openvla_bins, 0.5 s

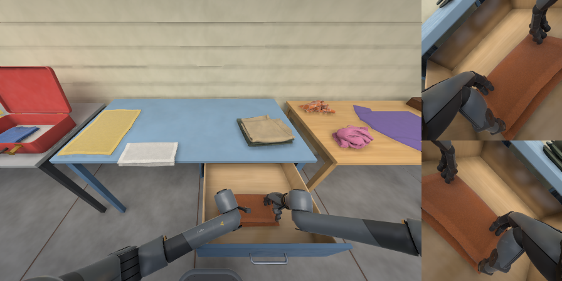R 305 348 699, 4 89 46, -16 -45 88, 70, tips 17 3 124, 28 90 125, 6 90 125, -16 90 121. L 83 346 704, -3 88 48, -17 46 -87, 70, tips 17 -4 124, 28 -90 125, 6 -90 125, -16 -90 121. Base. Head 0 43. Camera 1417, 0 -73 -68

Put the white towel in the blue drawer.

128 126 121 123 129 127 187 128 128 128 128 128 128 128 128 128 128 128 128 128 126 121 122 127 129 187 128 128 128 128 128 128 128 128 128 128 128 128 128 128 128 128 128
